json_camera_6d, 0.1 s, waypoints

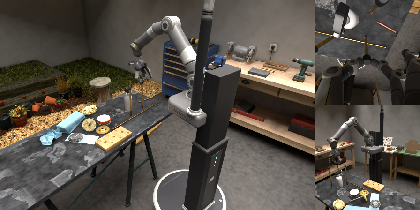R -128 -204 1813, 11 87 48, 47 -47 74, 15, tips 0 -22 174, 30 95 176, 0 17 176, -30 94 176. Base. Camera 1024, 3 -86 -51
{"arm": {"position": [-0.128, -0.204, 1.813], "rotation": [-0.874, -0.144, 0.464, 0.472, -0.474, 0.743], "gripper": 0.015, "thumb": [0.000, -0.022, 0.174], "index": [0.030, 0.095, 0.176], "middle": [0.000, 0.017, 0.176], "ring": [-0.030, 0.094, 0.176]}, "base": [0.000, 0.000, 0.000]}

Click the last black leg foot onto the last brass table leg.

{"arm": {"position": [-0.128, -0.204, 1.814], "rotation": [-0.871, -0.148, 0.468, 0.479, -0.463, 0.745], "gripper": 0.001, "thumb": [0.000, -0.019, 0.173], "index": [0.030, 0.095, 0.177], "middle": [0.000, 0.012, 0.174], "ring": [-0.030, 0.094, 0.176]}, "base": [0.000, 0.000, 0.000]}
